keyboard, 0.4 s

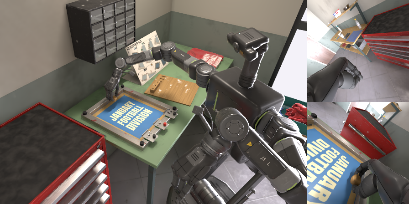R -210 899 1183, 0 100 0, -54 0 -84, 26, tips 14 25 124, 24 67 125, 6 66 125, -10 43 56, -22 41 51. L 109 574 373, 0 100 0, 87 0 49, 0, tips 13 -49 121, 21 -45 123, 5 -50 125, -12 -51 122, -28 -88 110. Base. Camera 975, 3 61 79, 100 -5 0

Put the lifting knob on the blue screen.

R> a31 f2 w19 x15
